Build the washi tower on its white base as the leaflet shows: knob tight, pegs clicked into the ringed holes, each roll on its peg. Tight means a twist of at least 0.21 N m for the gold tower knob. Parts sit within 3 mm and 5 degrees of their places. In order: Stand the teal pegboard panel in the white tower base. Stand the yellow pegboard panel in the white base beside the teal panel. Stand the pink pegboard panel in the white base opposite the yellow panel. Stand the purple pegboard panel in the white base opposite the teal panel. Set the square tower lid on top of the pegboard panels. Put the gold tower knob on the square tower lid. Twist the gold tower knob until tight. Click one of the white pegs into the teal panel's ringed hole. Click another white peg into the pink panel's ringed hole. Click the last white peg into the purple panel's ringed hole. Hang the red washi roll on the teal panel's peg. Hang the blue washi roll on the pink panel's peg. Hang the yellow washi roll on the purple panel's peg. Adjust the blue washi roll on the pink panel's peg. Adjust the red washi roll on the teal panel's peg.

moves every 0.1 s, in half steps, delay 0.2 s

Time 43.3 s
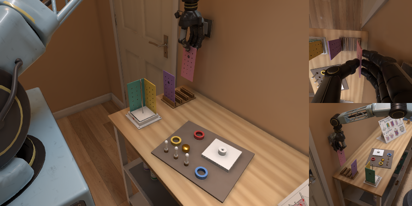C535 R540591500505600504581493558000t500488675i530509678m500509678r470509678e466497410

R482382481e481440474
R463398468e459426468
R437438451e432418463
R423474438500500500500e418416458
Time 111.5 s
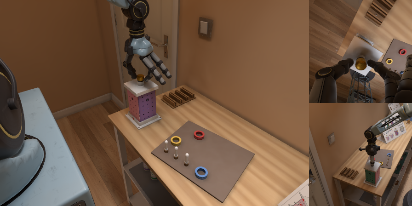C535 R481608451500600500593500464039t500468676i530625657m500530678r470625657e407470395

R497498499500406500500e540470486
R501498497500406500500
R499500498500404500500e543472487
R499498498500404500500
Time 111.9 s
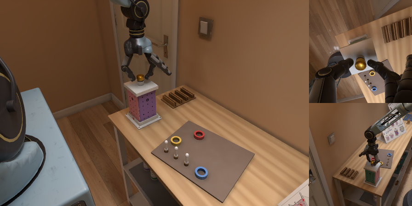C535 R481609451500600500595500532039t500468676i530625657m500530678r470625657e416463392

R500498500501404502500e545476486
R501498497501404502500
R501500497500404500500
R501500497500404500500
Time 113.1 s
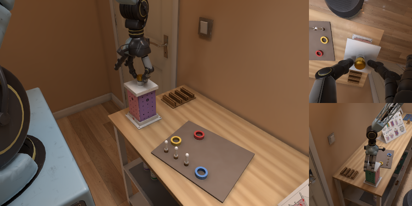C535 R480608450500600499421501561039t500468676i530625657m500530678r470625657e445451383

R503498498500404500500
R502500499500404500500
R503500501500416500500t500504500m500496500
R503500501500434500500m500495500
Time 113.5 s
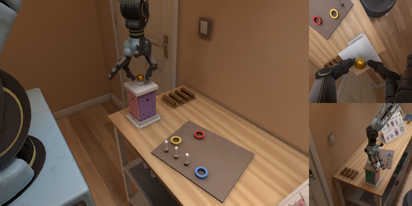C535 R481608450500600500400500493039t500468676i530625657m500530678r470625657e455450381

R500498500500460500500t500505500
R497500499500484500500t500501500m500499500
Rt500504499i500498501m500494498r500499501
Rt500508498i500493506m500486496r500496504
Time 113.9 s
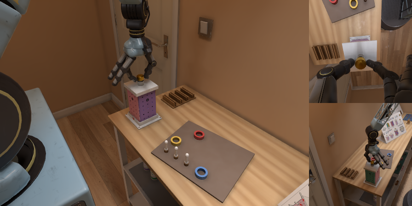C535 R481608450500600500412500453031t500472676i530625657m500526678r470625657e463450379

Rt500513496i500493506m500479493r500492507
R502500499501520502500i500492506r500491507
R502498499501546502500t500512496i500492506m500482494r500492506e474498508
R500498500500572500500t500511497i500492506m500484495r500492506
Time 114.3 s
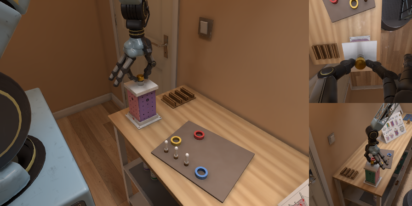C535 R481609450500600500411500454026t500474675i530619662m500523677r470620661e463450378

R498500501500588500500t500509497i500492505m500484495r500492505
R498500501500596500500i500492505m500486496r500492505
R498500501500596500500t500508498i500492505m500487496r500493505
R498500501500596500500i500492505m500488496r500492505e448506514
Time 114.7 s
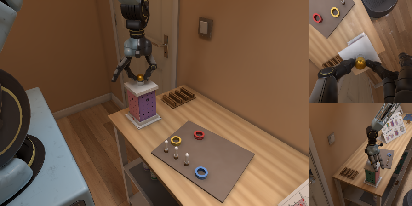C535 R481609450500600500400500508026t500474675i530609669m500523677r470610669e456450380

R498500501500596500500t500507498i500492505r500494503
R498500501500596500500i500493504m500489497r500500499
R498500501500596500500t500507498m500490497r500500499
R498500501498596501500i500498501r500496502e449514516
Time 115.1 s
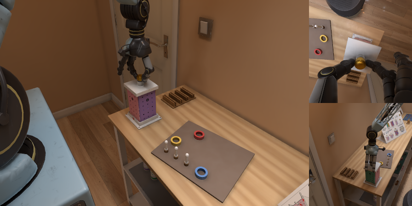C535 R481608450500600500430500571027t500473675i530600674m500523678r470601674e446451383

R498500501498596501500t500506498i500499500m500491497r500493503
R498502501500596500500r500493503
R498502501500596500500i500499500e449518516
R498500501500596500500t500507498i500498501
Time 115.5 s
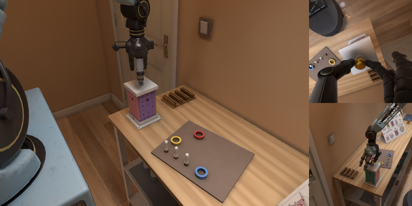C535 R481608451500600500494500600027t500473676i530597676m500523678r470597675e436454386

R498502501500596500500t500508498m500490497
R500502500500596500500
R500500500498596501500i500499500e449528516
R501502502498596501500t500507498
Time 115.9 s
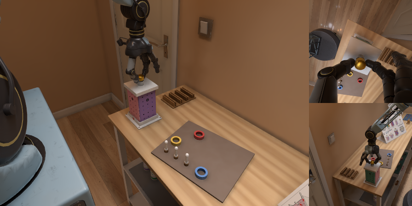C535 R481609451500600500562500579027t500473675i530595676m500523678r470595676e426457389

R498502501500596500500
R500502500500596500500e454528513
R500502500500594500500t500506498m500491497
R500502500500592500500
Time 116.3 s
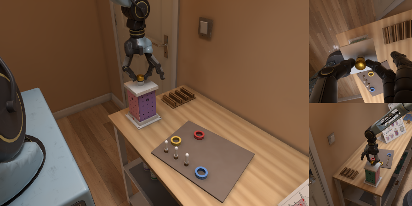C535 R481608451500600500598500519027t500474675i530594676m500524678r470595676e417463392

R502502499500592500500t500505499e460534514
R501502497498592501500m500490497
R499502498498592501500
R501502497500590500500e465534511
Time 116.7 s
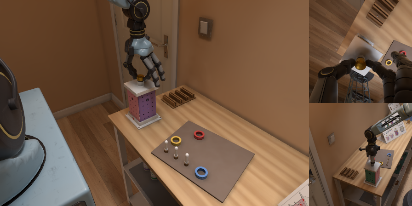C535 R481609451500600500588500452027t500474675i530594676m500524678r470595676e408469395

R501502497500590500500
R498502497498588501500e467536510
R499502498498588501500
R498502497498586501500t500504499m500493498
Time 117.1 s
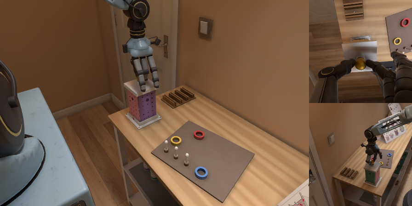C535 R482608451500600500538500408027t500474676i530594676m500524678r470595676e400476397

R496502498500574500500t500501500m500497500e476528507
R497502499500558500500t500499500m500501500
R497502499500534500500
Rt500499500m500501500
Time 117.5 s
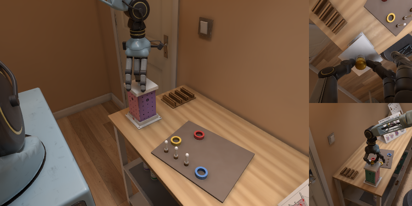C535 R481608451500600500481500402028t500474676i530594676m500525678r470595676e395483399

Rt500499500
Rt500497500m500503500
Rt500495500m500504500
hold
Ri500514493r500514493
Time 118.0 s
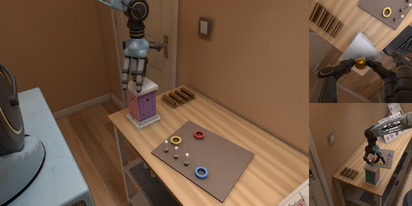C535 R481609451500600500471500404032t500472676i530594676m500527678r470595676e393484399

Ri500520489r500517491
R501500497500496500500i500522486r500517490
R502500499500476500500i500516489r500516489
R500500500500450500500i500512491r500514490e512486497
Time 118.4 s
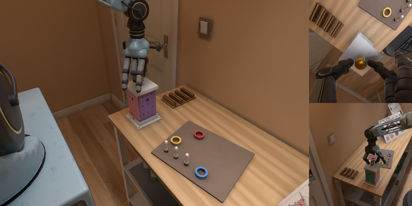C535 R481609451500600500471500404039t500468676i530605671m500530678r470605671e393484399

R500498500500428500500i500508494r500511492
R500500500500416500500i500504496r500506495
R501498502500414500500i500502498e526470492
R501500502500414500500
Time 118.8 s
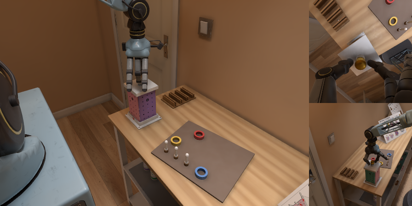C535 R481609451500600500504500400039t500468676i530623659m500530678r470622659e396481398

R498500501500412500500r500502498e527470491
R500498500502410499500
R500498500502408499500e532468488
R499498498500408500500
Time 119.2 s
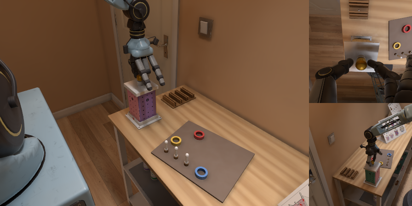C535 R481609451500600500564500423040t500468676i530625657m500530678r470623659e402475397

R500500500500408500500
R500498500500406500500e540470489
R499498498500406500500
R497498499500404500500
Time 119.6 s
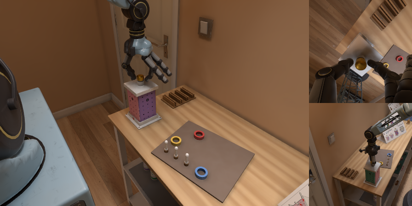C535 R481609451500600500598500481040t500468676i530625657m500530678r470623659e410467394

R499500498500404500500e543472487
R502498499500404500500
R499498498500404500500e543476487
R499498498500404500500
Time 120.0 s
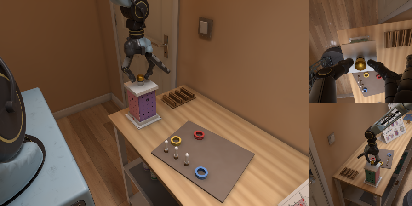C535 R481609451500600500586500550040t500468676i530625657m500530678r470623659e419461391

R499500498500406500500e545480486
R499498498501406502500
R501498497500404500500e546482487
R502498499500404500500
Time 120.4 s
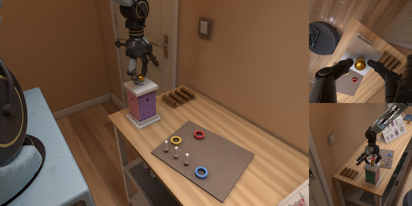C535 R480609451500600500532500595040t500468676i530625657m500530678r470623659e429456388

R499500498500404500500
R502500499500404500500e545488486
R503498498500404500500
R501500497500404500500
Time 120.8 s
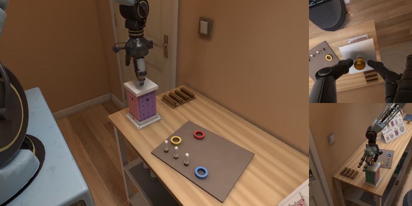C535 R480609451500600500462500592040t500468676i530625657m500530678r470623659e439453386

R502500499500406500500e545492486
R502498499500406500500
R502498499500404500500
R502500499500404500500e546496487
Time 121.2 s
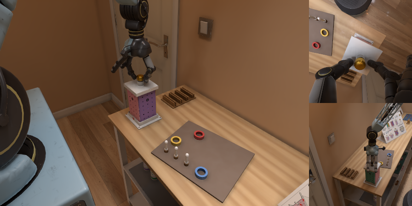C535 R481609450500600500410501545040t500468676i530625657m500530678r470623659e449451383

R503500498501410502500t500503500m500497500r500502498
R502500499501426502500t500505500m500495500
R502500499500448500500t500505500m500495500
R500500500500476500500t500502500m500499500
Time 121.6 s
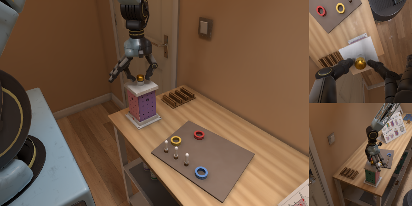C535 R481609450500600500403500476039t500468676i530625657m500530678r470623659e459450380

R498500501500494500500t500503499i500498502m500494498r500502498
Rt500508498i500493506m500487496r500499501
Rt500513496m500480493r500495504
R502498499500512500500t500513496i500492506m500480493r500492506e489500504
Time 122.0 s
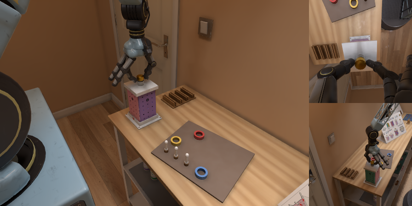C535 R481609450500600500412500453031t500472676i530625657m500526678r470622660e463450379

R500498500500536500500i500492506m500482494r500491507
R500498500500560500500t500510497i500492506m500483495r500492506
R499498498500582500500t500509497i500492505m500485495r500492505
R497500499500594500500t500508498i500492505m500486496r500495504e452502514
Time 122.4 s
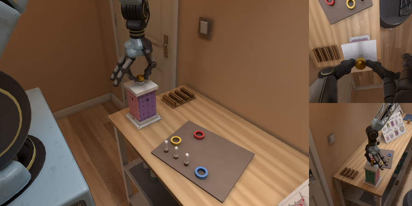C535 R481609450500600500407500464026t500474675i530616664m500524677r470614665e460450379

R497500499500596500500t500507498i500492505m500488496r500496503
R498500501500596500500i500492505m500489497r500495503e448506514
R498500501500596500500t500506498i500492505m500490497r500498501
R498500501500596500500i500493504m500491497r500500499
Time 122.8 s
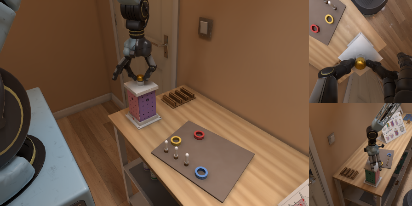C535 R481609450500600500404500528027t500474676i530606670m500524678r470608670e452450382

R498500501500596500500r500499500e451510515
R498500501500596500500t500506498m500492497r500496502
R498500501500596500500r500494503
R500500500500596500500e451516515
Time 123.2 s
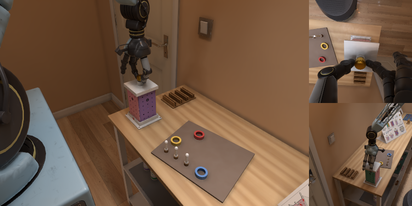C535 R481609451500600500446500584027t500473676i530598675m500524678r470605672e442452385

R500500500500596500500t500507498i500499500m500491498r500496502
R498500501500596500500t500508498m500490497r500496502
R500500500500598500500i500499500r500496502e452522516
R500500500498596501500i500498501
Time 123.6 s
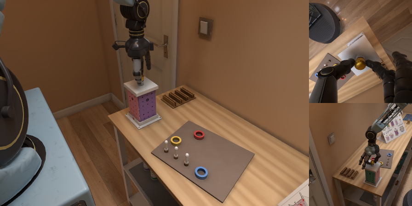C535 R481609451500600500515500599027t500473676i530597676m500523677r470599674e431455388

R500500500498596501500t500507498e452528516
R500500500500596500500
R500502500500596500500t500506498i500499500m500491497r500499500
R500502500500596500500m500492498e455530514
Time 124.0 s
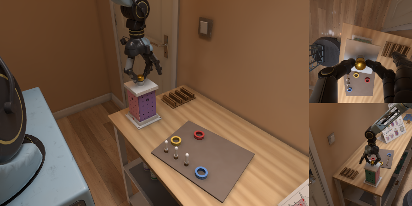C535 R481609451500600500577500564027t500474676i530595676m500524678r470596676e421460391

R500502500500594500500
R499502498500592500500e457532513
R501502497500592500500
R501502497498592501500e461534513
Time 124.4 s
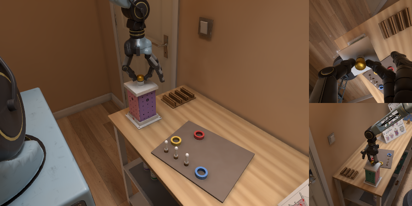C535 R481609451500600500600500499027t500474675i530594676m500524678r470595676e412466394

R499502498498592501500
R500502500500592500500e465536511
R502500499500590500500
R501500497500588500500e469534511
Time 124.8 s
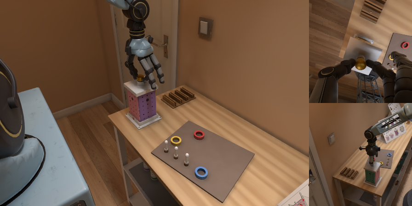C535 R481609451500600500576500435027t500475675i530594676m500524678r470595676e404473396

R501502497500588500500t500504499m500490497
R499500498500588500500m500491497e473534509
R501500497500580500500t500502500m500496499
R501500497500566500500t500501500m500501500
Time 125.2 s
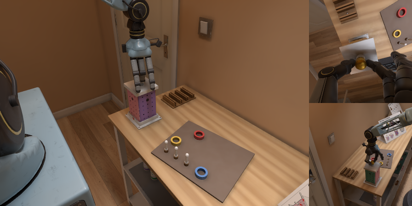C535 R481609451500600500520500402026t500475675i530594676m500524678r470595676e397480398

R501500497500544500500t500499500e487518505
R502500499500520500500m500502500
Rt500499499
Rt500499499m500502500
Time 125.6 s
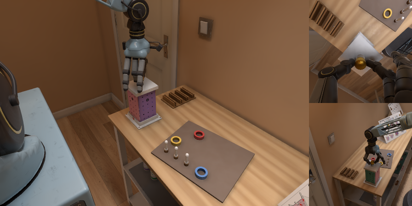C535 R481609451500600500472500404028t500473676i530594676m500525678r470595676e393485399

Rt500495499m500505500
R499500498t500496500m500504500
Ri500507497r500507497
Ri500518490r500517491
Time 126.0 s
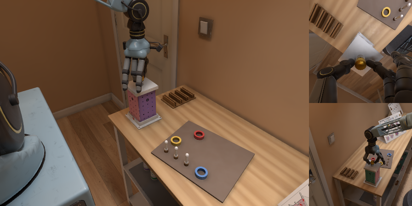C535 R481609451500600500470500405032t500472675i530594676m500527678r470595676e392486399

Rt500499501i500520489m500501500r500517491
R500500500500496500500t500499501i500519488r500516490
R500500500500474500500i500514489r500514490
R501500502500448500500t500499500i500510492r500511491
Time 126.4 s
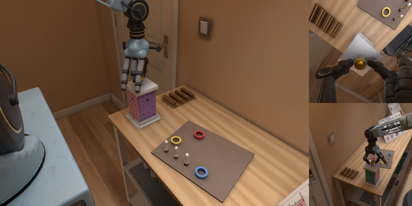C535 R481609450500600500470500405038t500469675i530608669m500530678r470608670e392486399

R501498502500428500500r500508493e522476494
R502498499500418500500i500504497r500504496
R500500500500414500500r500503497e526470492
R500498500501412502500
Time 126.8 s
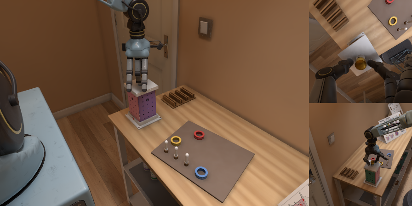C535 R481609451500600500503500400040t500468676i530624658m500530678r470620661e396482399

R500498500500412500500r500503497e530470492
R498498501502410499500r500503497
R498498501500408500500r500503497e531470489
R500498500500408500500r500503497
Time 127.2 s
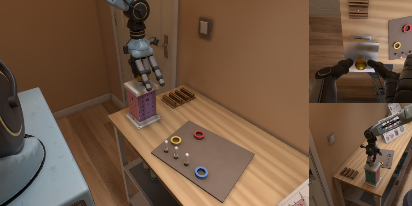C535 R481609451500600500563500423040t500467676i530625657m500530678r470619662e402475397

R500500500500410500500r500503497e535470489
R499498498500410500500
R500498500500408500500r500505496e540470489
R500498500500406500500
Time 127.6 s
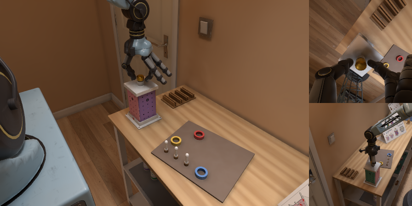C535 R481609451500600500598500480040t500467676i530625657m500530678r470616664e409468394

R499500498500404500500e541472488
R499498498501404502500r500505496
R499498498501404502500r500504496e543476487
R502498499500404500500
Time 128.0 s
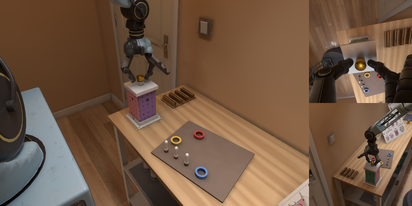C535 R481609451500600500588500548040t500467676i530625657m500530678r470620661e418462392

R499500498500404500500r500504496
R499498498500404500500r500503497
R501498497500404500500e545480486
R501500497500404500500
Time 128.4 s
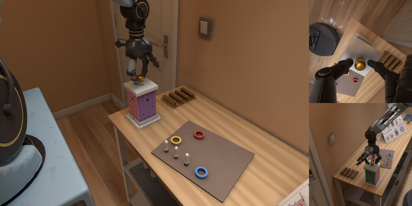C535 R480609451500600500534500594040t500467676i530625657m500530678r470621661e428457389

R501500497500404500500r500503497
R502500499500404500500e547486485
R502498499500404500500r500503497
R502498499500404500500r500503497e545490486
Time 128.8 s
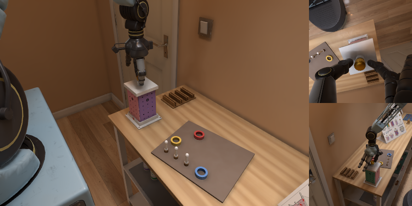C535 R480609451500600499464501593040t500467676i530625657m500530678r470620661e438453386

R502500499501404502500r500503497
R503500498501404502500r500506494
R503498498500404500500e543494487
R502498499500404500500
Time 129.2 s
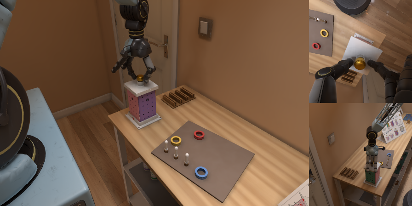C535 R480609450500600500411500546040t500467676i530625657m500530678r470618663e448451383

R498500501500410500500t500502500m500498500
R503500501500424500500t500505500m500495500
R502500499500446500500e524498493
R499500498501472502500t500505500m500495500
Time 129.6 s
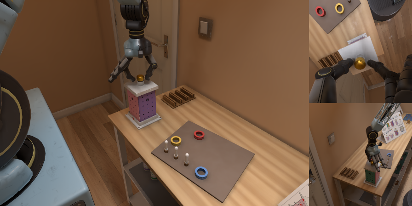C535 R481609450500600499403500477040t500467676i530625657m500530678r470619662e458450380

Rt500501500m500498500
Rt500505499i500498501m500492498r500504496
Rt500509497i500494505m500486495r500501500
R500498500500510500500t500510497i500491508m500485495r500496503
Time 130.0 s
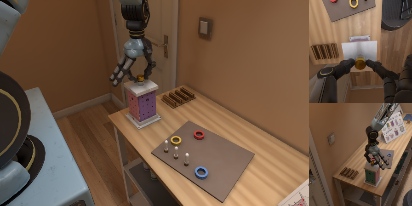C535 R481609450500600500412500453030t500472676i530625657m500525678r470619662e462450379

R500498500500534500500t500510497i500492507r500494505
R500498500500558500500i500494505m500488496r500492506
R499498498500578500500t500508498i500494504r500492505e454500513
R497498499500592500500t500507498m500489497r500493504
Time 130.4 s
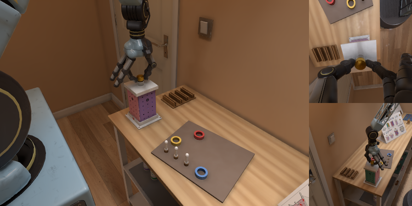C535 R481609450499600500407499463026t500474675i530615665m500523677r470616664e461450380

R497498499500596500500i500497502m500490497r500494504
R498498501500596500500t500507498i500495503m500491497r500492504
R498500501500596500500t500506498i500495503m500492497r500492504
R498500501500596500500m500493498r500496502e446510515
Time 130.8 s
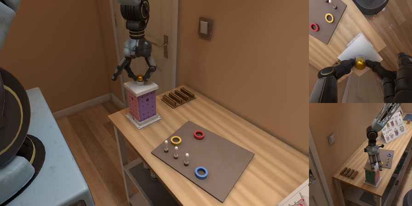C535 R481609450500600500403499525026t500473676i530609669m500522677r470607670e452450382

R498500501500596500500i500496502r500495502
R498500501498596501500r500495502
R498500501498594501500i500496502r500495502
R498500501500594500500i500496502r500497501e448516514
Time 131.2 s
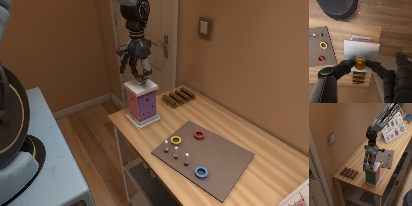C535 R481609451500600500444500583026t500473676i530604672m500522677r470600674e441452385

R498500501499596498500
R498500501500596500500
R498500501500596500500i500497501e452520514
R500500500500596500500
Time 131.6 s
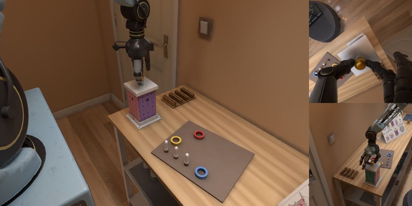C535 R481609451500600500512500599026t500473675i530600674m500523677r470595676e431456388

R500500500498596501500e450528517
R500500500498594501500i500497501
R500500500500594500500
R499500498500596500500e454530513
